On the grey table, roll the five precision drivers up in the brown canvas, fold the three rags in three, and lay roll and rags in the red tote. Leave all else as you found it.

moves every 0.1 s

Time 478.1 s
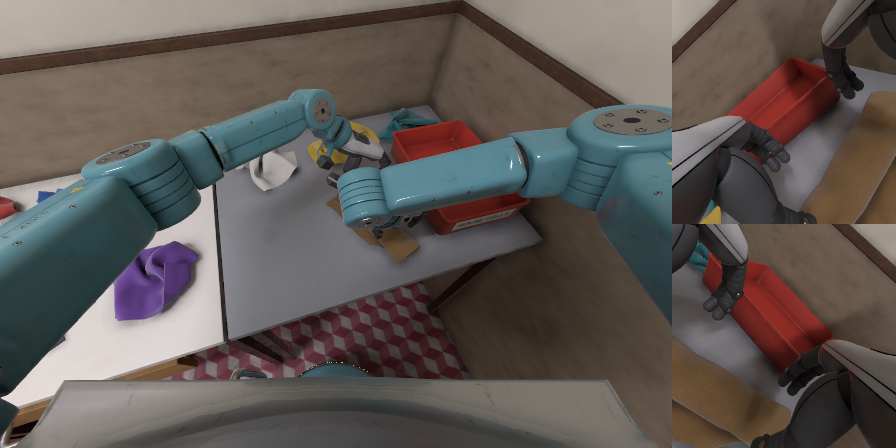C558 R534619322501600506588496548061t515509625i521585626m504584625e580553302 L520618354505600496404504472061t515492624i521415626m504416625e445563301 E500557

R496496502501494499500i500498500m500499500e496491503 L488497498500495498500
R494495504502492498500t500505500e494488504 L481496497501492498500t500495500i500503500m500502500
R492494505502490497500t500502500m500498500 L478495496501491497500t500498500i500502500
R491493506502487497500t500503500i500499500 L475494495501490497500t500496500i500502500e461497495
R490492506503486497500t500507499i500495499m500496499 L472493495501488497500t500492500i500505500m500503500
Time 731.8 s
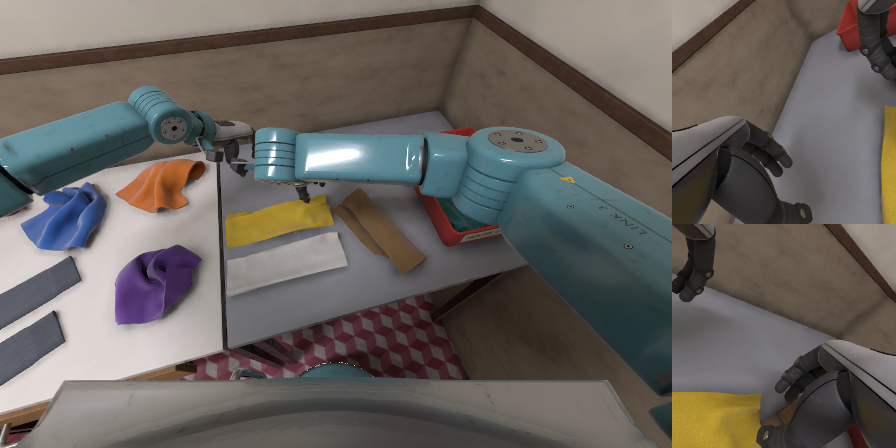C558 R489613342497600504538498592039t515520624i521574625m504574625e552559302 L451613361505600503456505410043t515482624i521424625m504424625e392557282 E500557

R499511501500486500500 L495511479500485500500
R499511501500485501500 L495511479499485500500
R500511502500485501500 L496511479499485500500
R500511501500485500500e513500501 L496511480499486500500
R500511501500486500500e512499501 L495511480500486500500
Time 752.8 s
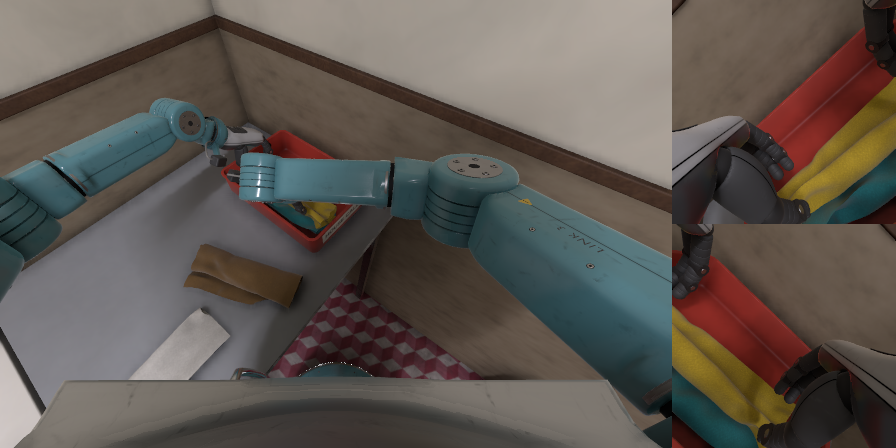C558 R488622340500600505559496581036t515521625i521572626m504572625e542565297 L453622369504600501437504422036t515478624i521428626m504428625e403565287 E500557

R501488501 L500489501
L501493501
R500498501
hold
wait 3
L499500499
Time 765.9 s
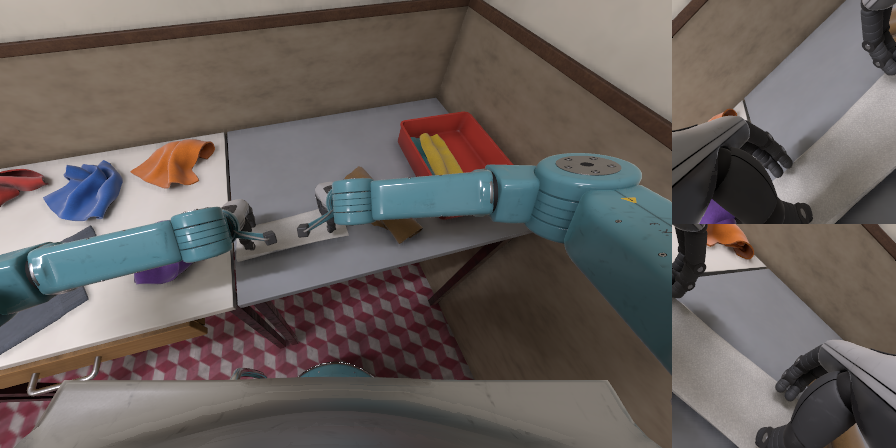C558 R497630334497600501472498596043t515518624i521575625m504576626e577565299 L454630322502600503524503403043t515482624i521424625m504425626e391576268 E500557

R500509501 L500509499
R500511501 L500511499
R499512501e497503499 L500512500m500499500
R499512501 L500512500
R500510501 L500510500
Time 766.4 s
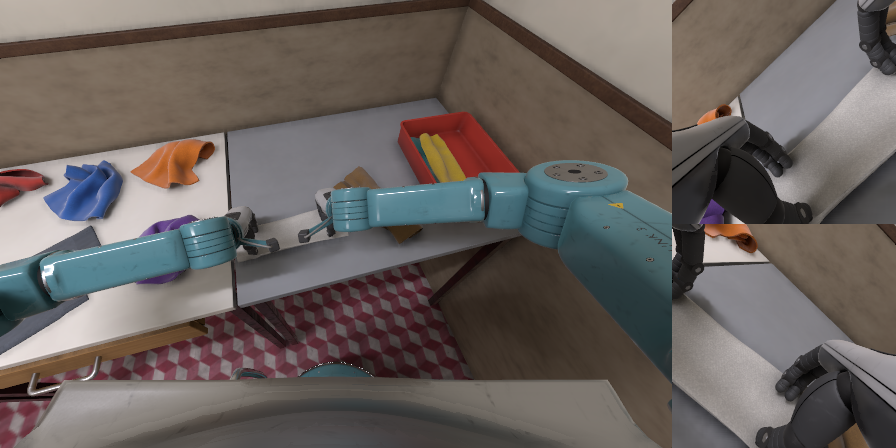C558 R497635335497600502472498596043t515518624i521575625m504576626e576568298 L454635322502600503524502403043t515482624i521424625m504424626e392578267 E500557

R500509500 L500509499
R500506501 L500507499
Lt500501500
R501506500t500502500i500499500m500499500 Lt500501500
R501506500t501506500i500497500m500498500 L500506500t501495500i500503500m500503500
Rt501512498i500493499m500496499 Lt501489499i500507499m500504499
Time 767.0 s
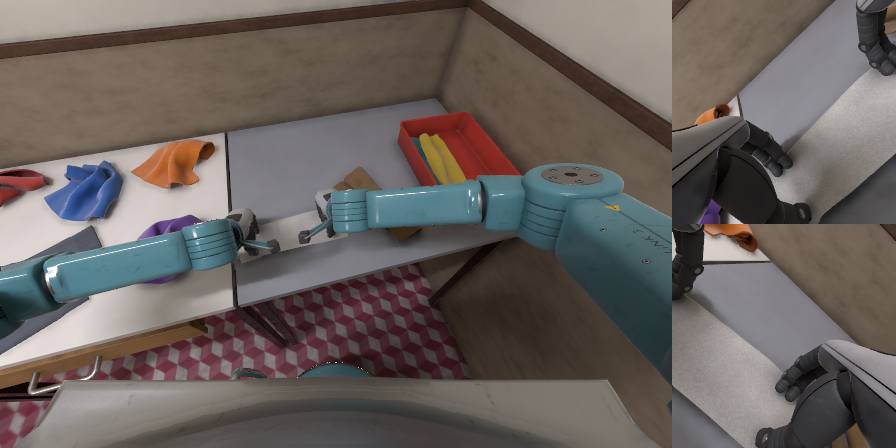C558 R497637335496600501472498596042t515518624i521574625m504575625e575569298 L454637323503600503524503403042t514481624i521425625m504424625e392579267 E500557

Rt501517497i500491499m500495499 L499506500t502484497i500510498m500506498
Rt501515497i500491498m500495499 Lt502485497i500509498m500506498
Ri500494499m500496500 Lt501491498m500505499
Rt500501501i500497500 Lt500499501i500501501m500503501
R501504499t500497502i500500501m500499501 Lt499503502i500498501
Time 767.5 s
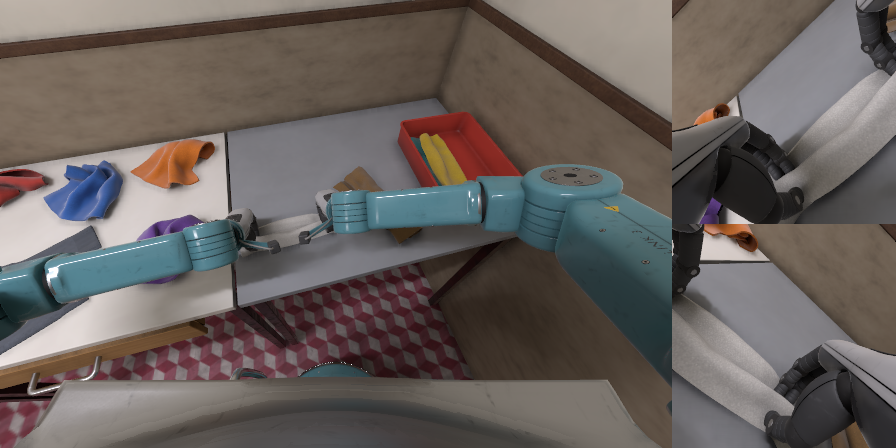C558 R497637335496600502472497596018t516534622i521565624m504568624e575569298 L454637323502600504524503403019t516467622i521436624m504430624e392579267 E500557

Rt499496502i500501501 Lt499505502
Rt499496501
Rt499495501i500502501 Lt499505502i500498501
Rt499492501i500504501m500502501 Lt499508502i500497501m500499501
Rt499491501i500505501m500503501 Lt499509502i500496501m500498501
Rt499491502i500506501 Lt499510502i500496501
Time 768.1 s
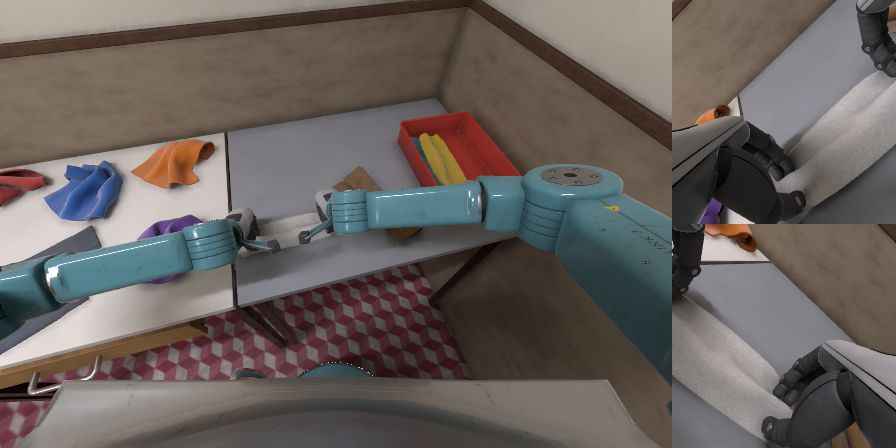C558 R497637336496600502472497596025t515528623i521567625m504569624e575569298 L454637323502600504524503403024t515470623i521431625m504430625e392579267 E500557

R501505500t500492502i500506501m500504502 Lt499511501i500496500
Rt500492502i500505501 Lt500511501i500497500
Rt500492501 Lt500511501m500498500
Rt500494501i500501500m500501501 Lt500506501m500499500
L499506499t500497500i500503500m500501500
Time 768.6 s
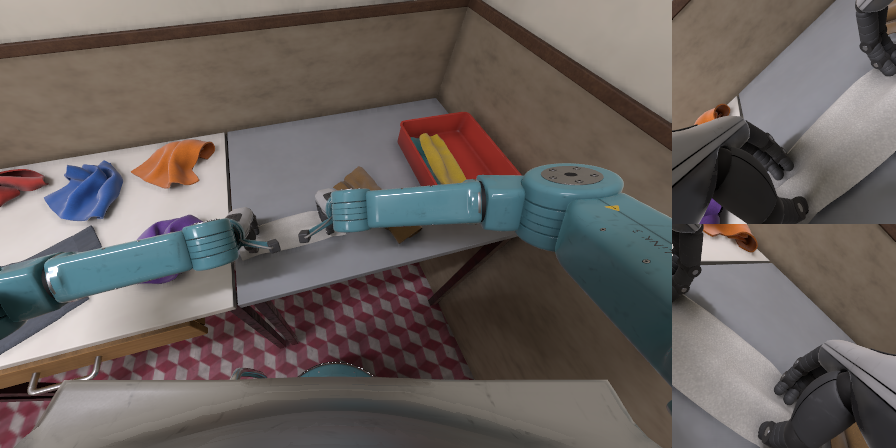C558 R497637336496600502472497596032t515523624i521571626m504570625e575569298 L454637323503600504524503403032t515475623i521429625m504429625e392579267 E500557

Rt500498501i500499500 Lt501490499i500507499m500504500
Rt500505499i500496499m500499499 Lt501486497i500510498m500506499
Rt500509498i500493499m500497499 Lt501487497
Rt501510498i500493499 L499505500t501493499
Rt500507499i500496499 Lt500500501i500500501
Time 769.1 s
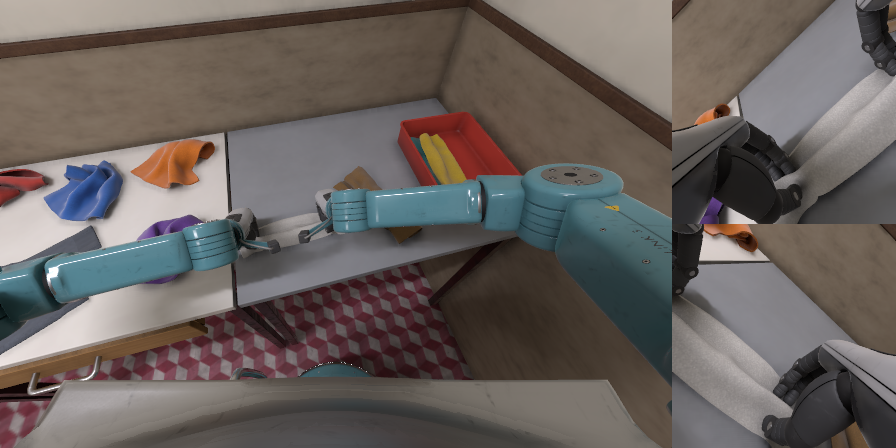C558 R497637336496600502472497596020t516531623i521565625m504567624e575569298 L454637323502600504524503403012t516463621i521438623m504434624e392579267 E500557

Rt500503500 Lt499504502i500498501m500501501
R501505499t500503499i500497499m500498500
Rt500502500i500498500 Lt499507502i500497501m500500501
Rt500506498i500495499m500497500 Lt499508502i500497501
Rt500508498i500494499m500497500 Lt499508502
Rt500508498i500494499m500497500 Lt500505502m500498501
R501504500t500507498i500494499m500497500 L500505499t500499500i500502499m500501500
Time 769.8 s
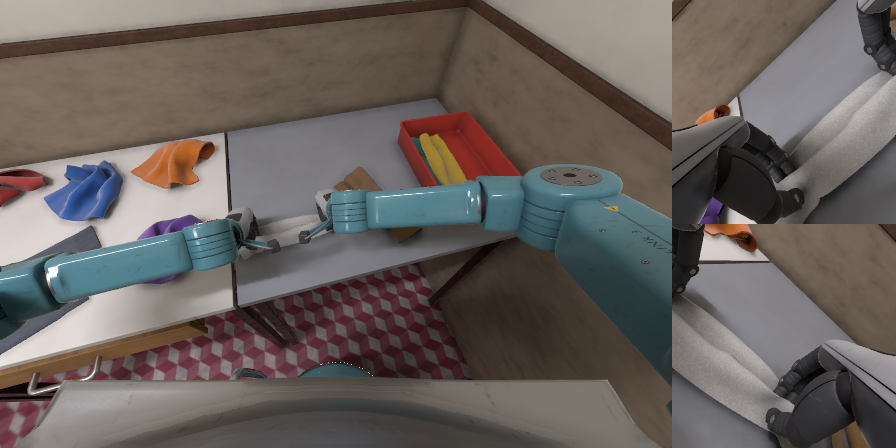C558 R497637336496600502472497596010t516538622i521561624m504563623e575569298 L454637323502600504524503403017t515466623i521436625m504434625e392579267 E500557

Lt501493499i500505499m500502500
Rt500503499 Lt501490497i500507498m500503499
Rm500498500 Li500506498m500503499
Rt500505499i499495499 Lt501492497i500506498m500504499
Rm500498500 L499504499
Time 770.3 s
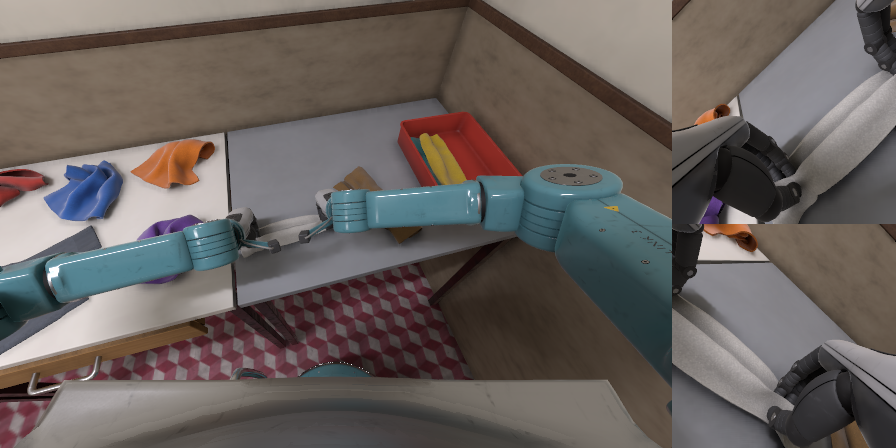C558 R497637336496600502472497596005t516540621i521559624m505561623e575569298 L454637323502600504524503403007t516460622i521441623m504435624e392579267 E500557

Rm500498500
Rt501506498i500495498m500497500
Rt501507498i500494498 L500504500t500494498m500503500
R501504500 Li499504499
hold
Rm500498500
Lm500503500
R500505500 L499504499
Rt501507498 Li500504499
Lt500494498
R501505501i500494499m500498500 L499504500
Ri500493498 Li500505499
Rt501508497 Lt500493498
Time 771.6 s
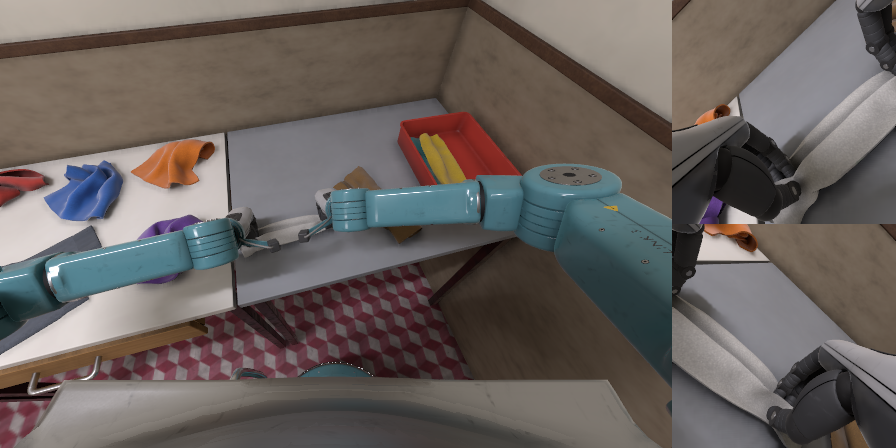C558 R496637336496600502472497596003t516540622i521558624m504558624e575569298 L454637324502600504524503403004t517459621i521443624m504438624e392579267 E500557

R501505500m500497499
Lm500503500
Li500505498
Lt500492498m500504500
Lm500504499
hold
Li499506498
Lt500492497m500504499
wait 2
R501503500 L499503499i500507498
R501500500 L499500499
R500497500 L499497500t500492497
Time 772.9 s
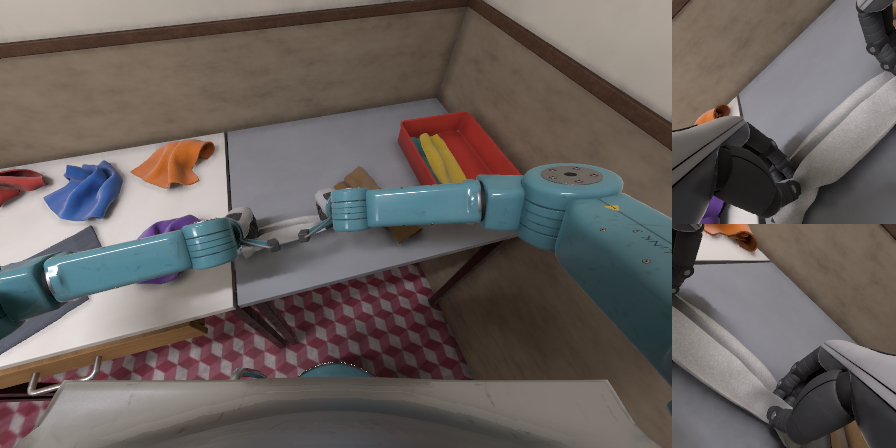C558 R497637336496600501472498596002t516540622i521557624m504557624e575569298 L454636323502600503524503403002t516458622i521443624m504440624e392579267 E500557

R500493501 L499493500t500491497m501503499
R500490500 L500490500e499494504
R500488500t500509497 L500489500m500502500
R500488500 L500488500i500507498
R500489500 L500488500
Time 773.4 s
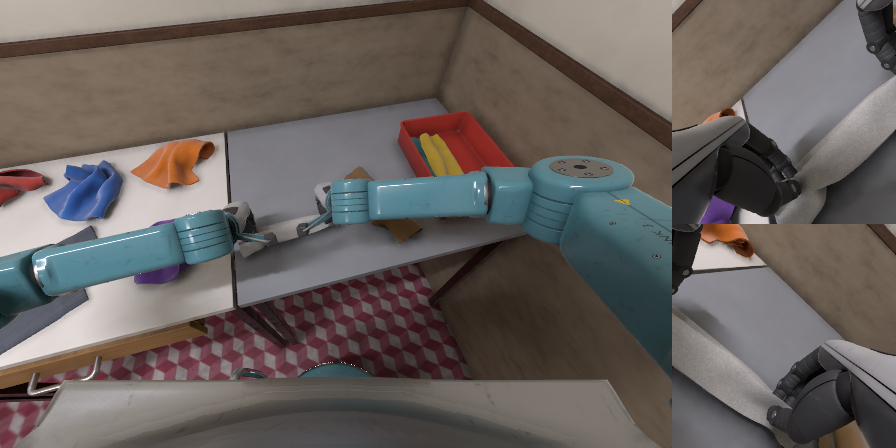C558 R497631336497600502472498596001t516541622i521557624m504557624e576566299 L454631323502600503524503403000t516458622i521443625m504442624e391577268 E500557

R500490500i499494498 L500489500t500491496i500508497m500503499
R500490501e501492503 L500491500i499508497
R500492501e501492503 L500493500
R500495500i500493498 L500495500
L500497500
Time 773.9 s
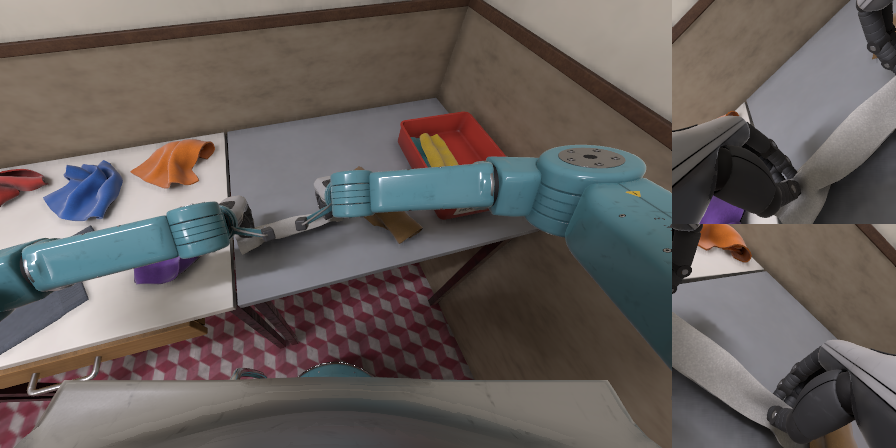C558 R497627336497600502472498596001t516541622i521557624m504557624e576563300 L454627323502600503524503403000t516458622i521443625m504443624e390575269 E500557

R500499500t501509497
hold
hold
R501497500 L500497501
R501494500500501500500 L500494503500501500500
R500488501500503500500 L500488505500502500500
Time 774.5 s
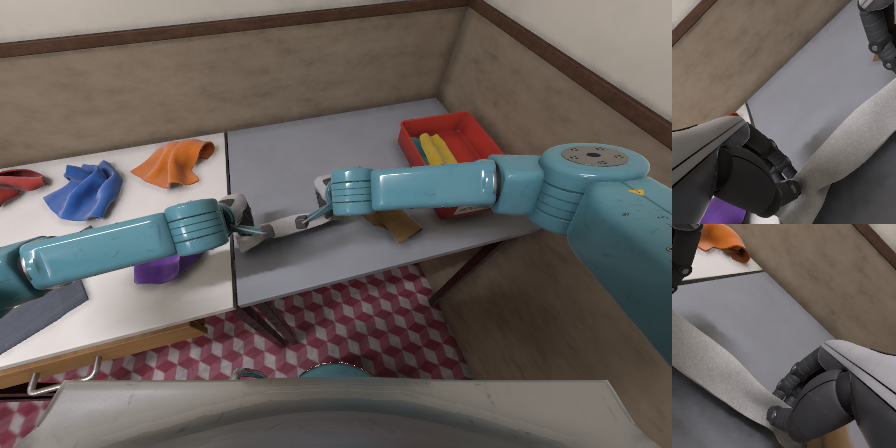C558 R497626336497600502473498596001t516541622i521557624m504557624e577563300 L454626323502600503524502403000t516458622i521443625m504443624e390575269 E500557

R500483501500503500500 L499483506500503500500
R500481501500504500500 L499481507500504501500
R501481502500505500500 L499481508500505500500
R500482502500505500500 L499482509500505500500
R500484501500504500500 L499483510500505500500
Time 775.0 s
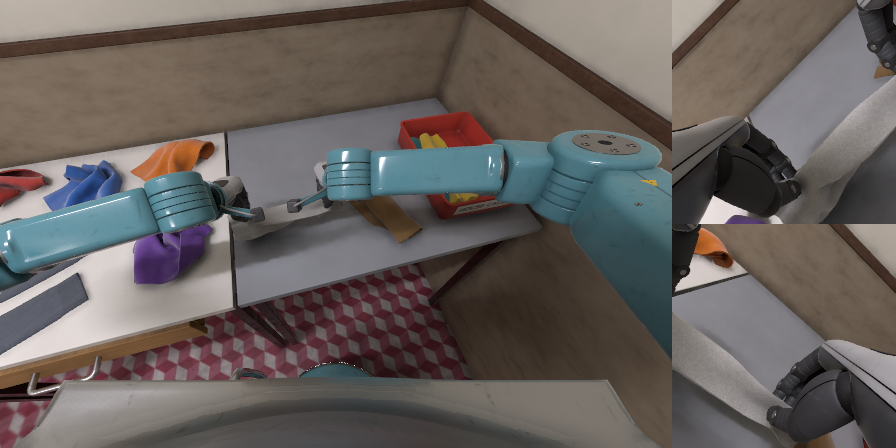C558 R497616337497600502481497598001t516541622i521557624m504557624e576559301 L453616327502600503516503401000t516458622i521443625m504443624e389570271 E500557

R500486501500505500500e497491503 L499486510500505500500
R501488502500506499500 L499489510500505500500
R501491502500506499500 L499491511500506500500e497490503
R500492503500506500500 L499492512500506500500
R500492503500506500500 L499492512500506500500
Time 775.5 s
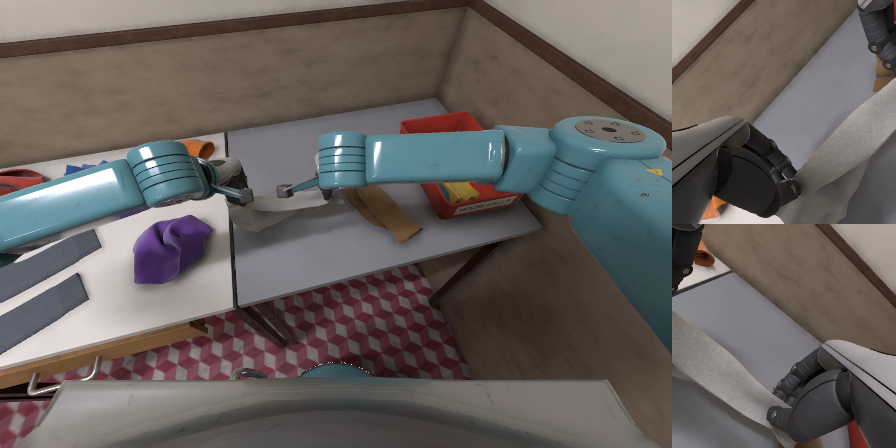C558 R497610338497600502491497600001t516541622i521557624m504557624e574556303 L453610333502600503506503400000t516458622i521443625m504443624e388565273 E500557

R500493502500506500500 L499492511500506500500
R500493502500506500500 L499493512500506500500
R500493502500506500500 L500493513500507500500
R500494502500507500500 L500494513500507500500
R499494502500507500500 L500494513500507499500
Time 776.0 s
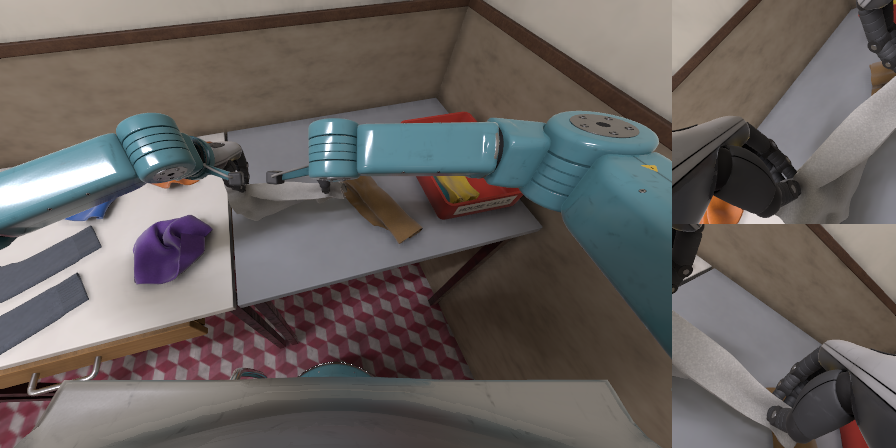C558 R497606339497600503502498600001t516541622i521557624m504557624e571555303 L452606340502600502494502400000t516458622i521443625m504443624e388563274 E500557

R499494502500507500500 L500494513500507499500
R499494502500507500500 L500494514501507500500
R499495502500508500500 L501494515501507500500
R499495503500508500500 L501494515500508500500
R499495503500508500500 L500495515500508500500
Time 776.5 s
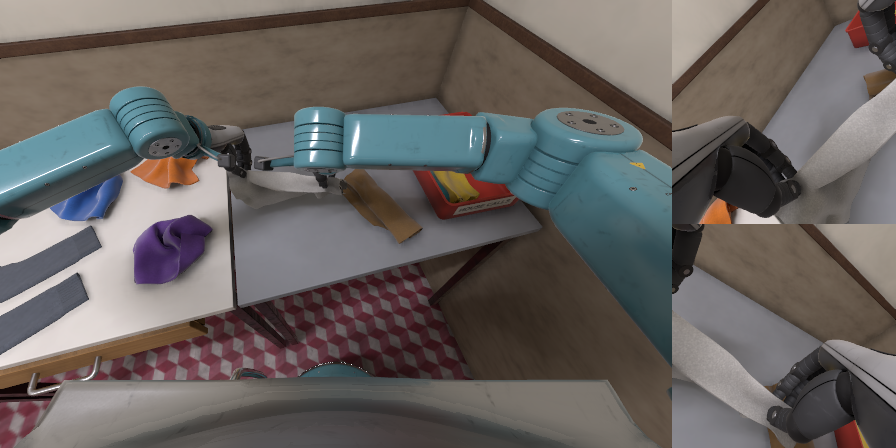C558 R497603340497600503516498599001t515541622i521557624m504557624e567554304 L453603347503600502480502402000t516458622i521443625m504443624e389561277 E500557

R499495503500508500500 L501495515500508500500
R498495503500508499500 L501495515500508500500
R498496503500508499500 L501496516500509500500
R498496503500509500500e489496501 L501496517501509500500
R497496503500509500500e488495501 L502497517501509500500
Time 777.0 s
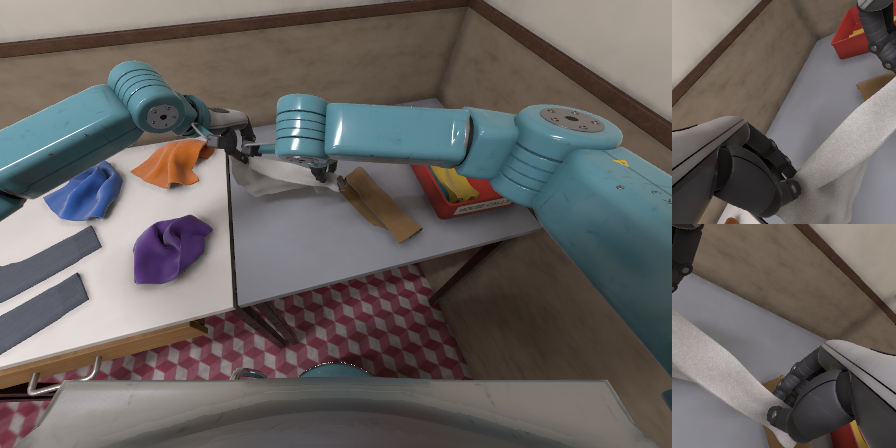C558 R496601342498600503531498595001t515541622i521557624m504557624e562553304 L453601356503600502465503406000t516458622i521443625m504443624e392559281 E500557

R497497503501509500500 L502497516500509500500
R497498503500509500500 L503497517500509500500
R497498504500510500500 L503497517500509500500
R496498504500510500500 L503498518500509500500
R496498504500510500500e485493499 L503498518501510500500
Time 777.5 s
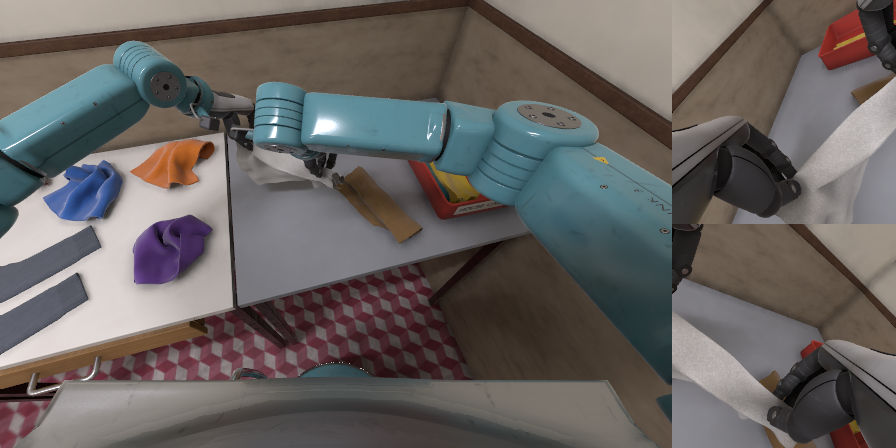C558 R494599344499600503548498588001t515541622i521557624m504557624e554552304 L455599365504600501450502414000t516458622i521443625m504443624e397558286 E500557

R496499504500510500500e485489500 L504499518501510500500
R495499505501510500500e484492499 L504499517500510500500
R495499505500509500500 L504499516500509500500
R496499504500507500500 L503499513500507500500
R498499502500504500500 L502500508500505500500
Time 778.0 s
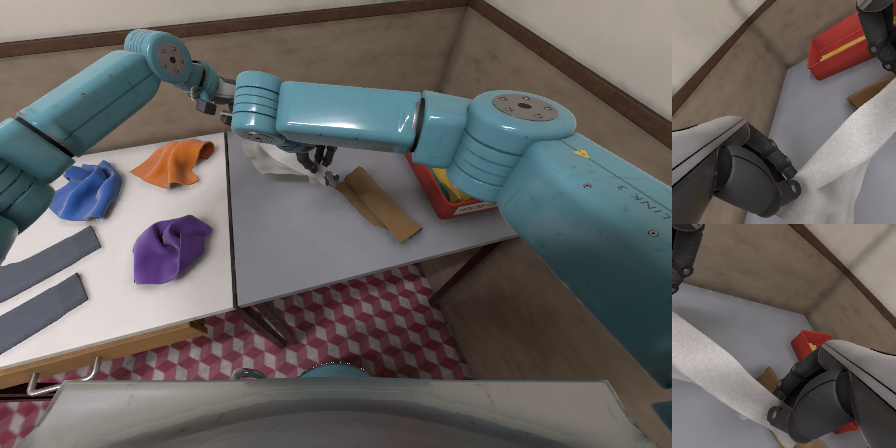C558 R492599346499600503562498579001t515540622i521557624m504557624e547549303 L457599373504600500436503423000t516458622i521443625m504443624e406557292 E500557

R499500501500502500500 L501500504
hold
hold
hold
hold
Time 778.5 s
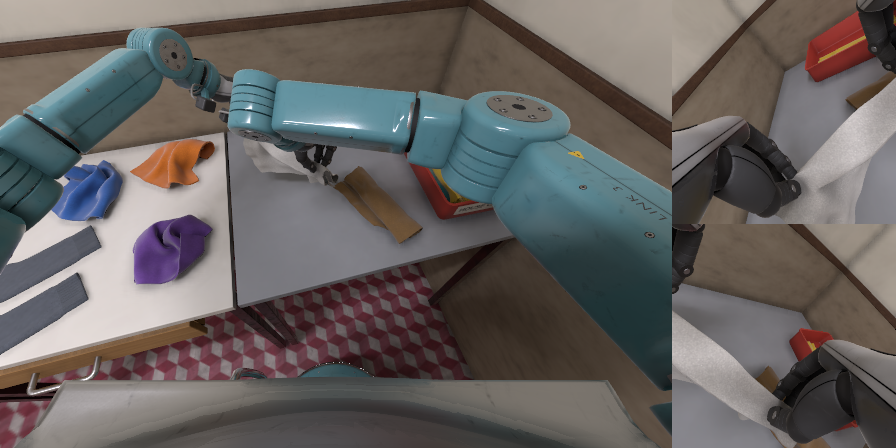C558 R492599346499600503563498578001t515540622i521557624m504557624e546549303 L457599374504600500434503425000t516458622i521443625m504443624e407556293 E500557

hold
hold
hold
hold
hold
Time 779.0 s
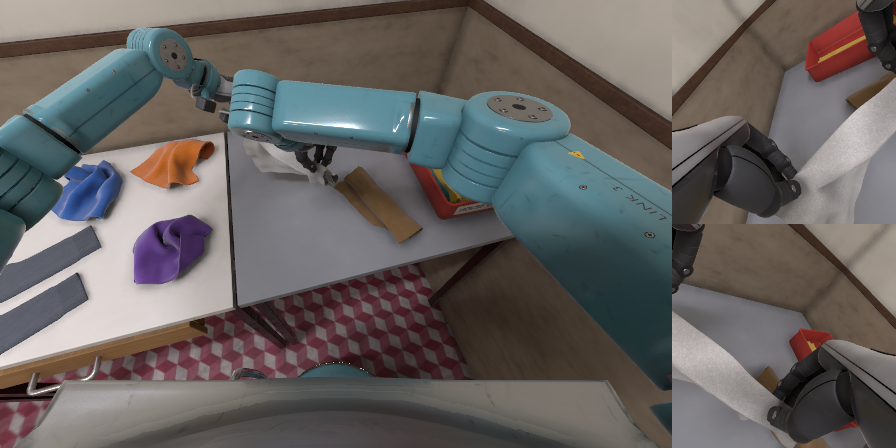C558 R492599346499600503563498578001t515540622i521557624m504557624e546549303 L457599374504600500434503425000t516458622i521443625m504443624e407556293 E500557

R501498502 L500498502
R501496504 L501496505
R502494507 L502493507
R502492508e499489501 L502492508
R502490510e500484501 L502491510
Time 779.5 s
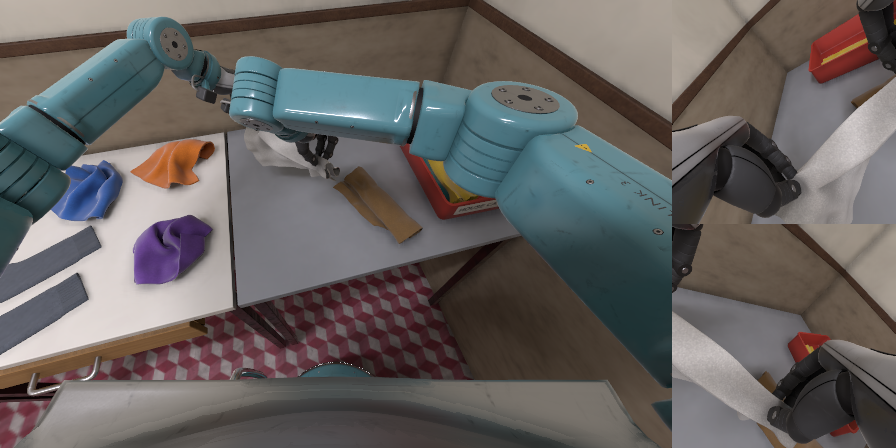C558 R493596349500600503563498578001t515540622i521556624m504557624e546547303 L457596377504600500434503425000t516458622i521443625m504443624e410555295 E500557

R502490510e498487501 L503490511
R502491510e498492501 L503491510
R502491510 L502491509
R502493508 L501493507
R501495505 L501495505
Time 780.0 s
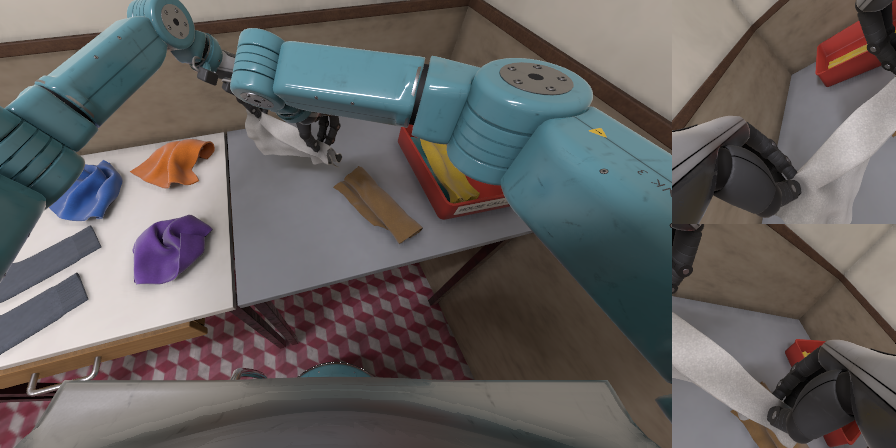C558 R494592354499600503563498578001t515540622i521556624m504557624e545542303 L459591382504600500434503425000t516458622i521443625m504443624e415551298 E500557

R501497502 L501497503
R500499501
hold
R500500500
hold
B501500497
B505500487
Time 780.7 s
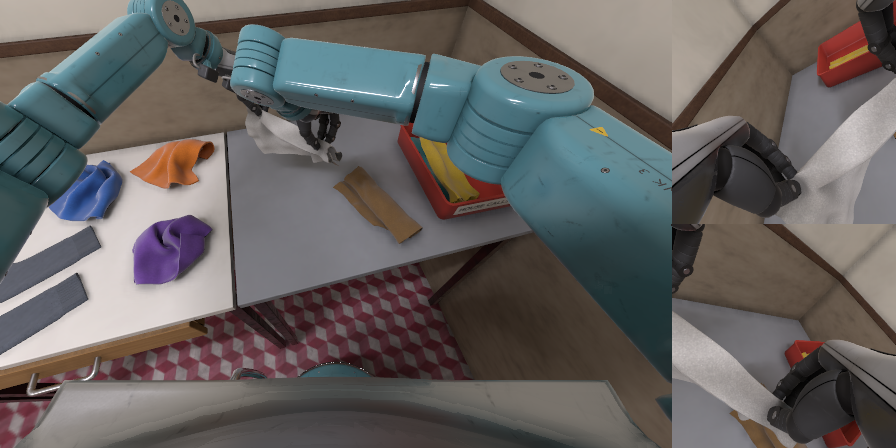C558 R494591355499600503563498578001t515540622i521556624m504557624e545542303 L459591383504600500434503425000t516458622i521443625m504443624e417551299 E500557

B511499474
B517499462
B521498451
B525498442
B528498434
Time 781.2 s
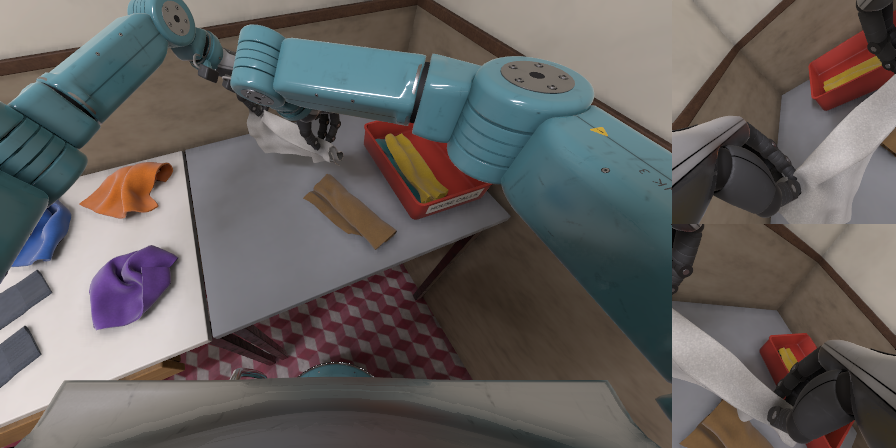C558 R494591355499600503563498578001t515540622i521556624m504557624e545542303 L459591383504600500434503425000t517458622i521443625m504443624e417551299 E500557

B530497429
B532496426
B532496425
Lt500490497 B531497426
B529497429
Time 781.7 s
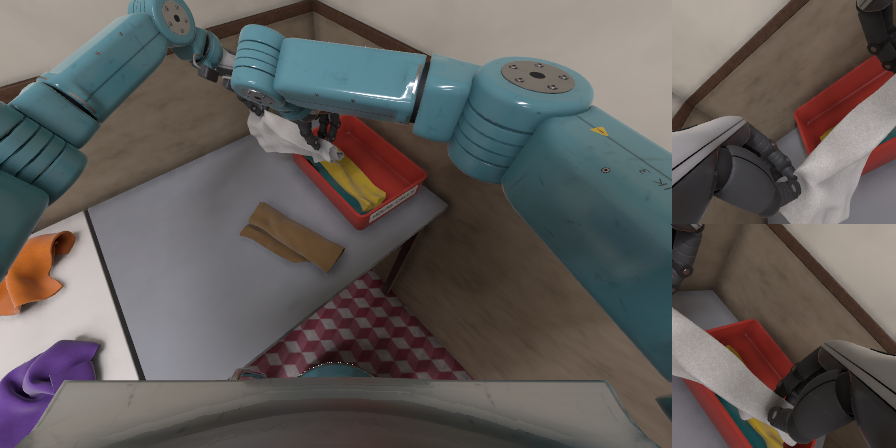C558 R494591354499600503563498578001t515540622i521556624m504557624e545542303 L459591382504600500434502425000t517458622i521443625m504443624e417551299 E500557

Rm500497499 B527497435
B524498443
Rt502510497 Lt500490496i500509497 B520499453
Ri499493498 B516499463
B511499475
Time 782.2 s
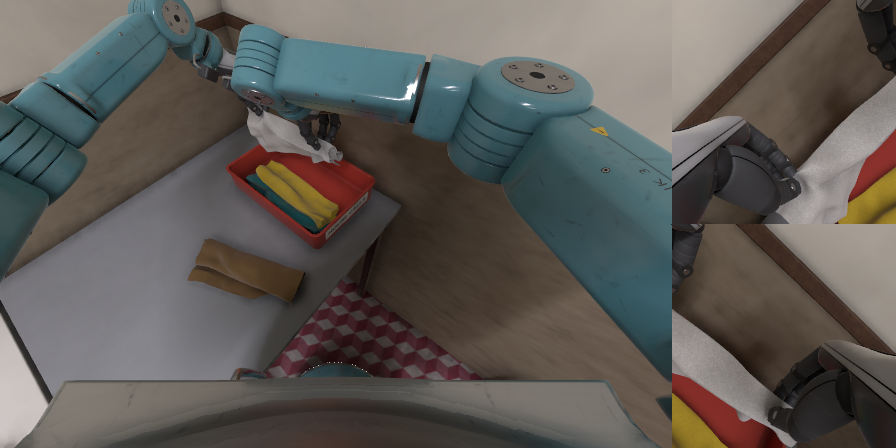C558 R494591354499600503563498578001t514541623i521556624m504557624e546542303 L459591382504600500434502425000t517457623i521443625m504443624e418551300 E500557

Rm500496499 Lm500502499 B505500488
Rt503511496i500492497
hold
Rm500496499
hold
